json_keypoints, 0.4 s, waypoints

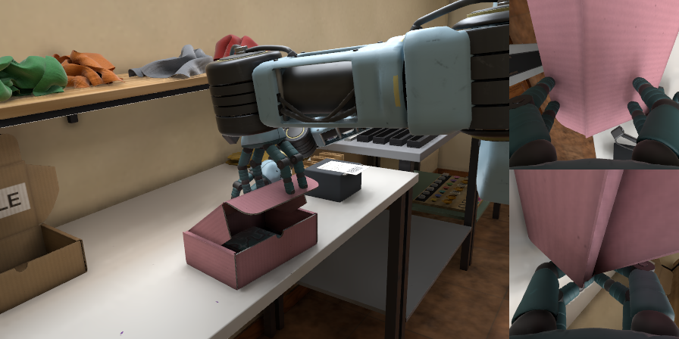R 623 -43 47, 25 77 -59, -15 64 76, 0, tips 19 -8 128, 19 6 126, -19 7 127, -19 -7 127. L 490 4 144, -23 3 -97, 97 -11 -23, 98, tips 19 56 131, 19 -58 131, -19 -57 131, -19 56 131. Base. Camera 7 653 428, 60 -74 -30, -79 -62 -5
{"right": {"points": [592.6, -134.7, 118.1, 624.2, -49.2, 39.4, 621.3, -36.5, 54.5], "thumb": [18.6, -8.1, 128.0], "index": [18.6, 6.4, 126.2], "middle": [-18.6, 7.3, 126.9], "ring": [-18.6, -7.2, 126.9]}, "left": {"points": [517.2, 1.2, 261.1, 546.9, -2.0, 130.8, 433.0, 10.9, 157.8], "thumb": [19.0, 56.5, 130.9], "index": [18.6, -57.5, 130.9], "middle": [-18.6, -57.3, 131.0], "ring": [-18.6, 56.5, 131.5]}, "base": [0.0, 0.0, 0.000]}

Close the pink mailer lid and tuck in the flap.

{"right": {"points": [592.5, -134.5, 118.0, 624.2, -49.0, 39.4, 621.2, -36.3, 54.5], "thumb": [18.6, 9.6, 116.8], "index": [18.6, -18.3, 108.6], "middle": [-18.6, -17.2, 108.6], "ring": [-18.6, 17.2, 108.7]}, "left": {"points": [491.4, 5.6, 235.0, 544.7, -1.2, 112.8, 428.5, 12.0, 117.4], "thumb": [19.0, 56.7, 130.8], "index": [18.6, -56.5, 131.0], "middle": [-18.6, -56.8, 131.0], "ring": [-18.6, 56.8, 131.4]}, "base": [0.0, -0.1, 0.000]}
